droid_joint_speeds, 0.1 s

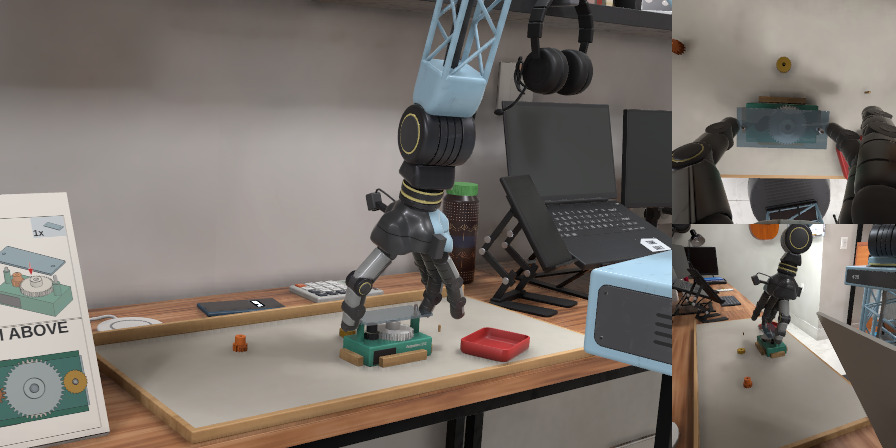R joints -11 31 -12 132 24 2 78, 612 -17 87, 28 -8 -96, -19 -98 3, 118, tips 0 -73 176, 30 107 171, 0 68 179, -30 106 170. Torso joints 477. Base. Camera -203 962 422, 68 -71 -16, -72 -70 5

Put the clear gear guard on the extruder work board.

[-0.07, -0.05, -0.08, -0.01, 0.00, 0.07, 0.01, 0.32, 0.000, 0.000, 0.000, 0.000, 0.000, 0.000, 0.000, 0.000, 0.000, 0.000, -0.022, 0.005, 0.000, 0.000, 0.000, 0.00]
